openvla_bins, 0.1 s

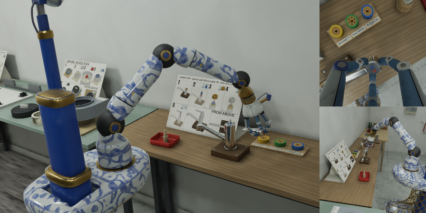R 432 101 1692, 42 83 38, -13 46 -88, 30, tips 0 -22 146, 20 13 145, -21 12 146. Camera 1659, -9 -93 -35

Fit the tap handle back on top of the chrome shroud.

118 116 133 128 128 128 28 128 128 128 128 128 128 128 128 128
